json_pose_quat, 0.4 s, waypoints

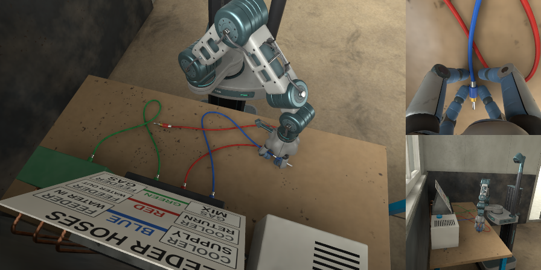R 412 235 18, 0 0 -100, -31 95 0, 30, tips 0 -24 158, 26 0 157, 0 25 158, -25 0 158. Base. Camera 790 71 830, -45 -12 -88, -19 98 -4
{"arm": {"position": [0.412, 0.235, 0.018], "rotation": [0.000, 0.158, -0.987, 0.000], "gripper": 0.030, "thumb": [0.000, -0.024, 0.158], "index": [0.026, 0.000, 0.157], "middle": [0.000, 0.025, 0.158], "ring": [-0.025, 0.000, 0.158]}, "base": [0.000, 0.000, 0.000]}

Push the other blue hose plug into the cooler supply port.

{"arm": {"position": [0.412, 0.236, 0.018], "gripper": 0.023, "thumb": [0.000, -0.016, 0.158], "index": [0.020, 0.000, 0.157], "ring": [-0.024, 0.000, 0.158]}}
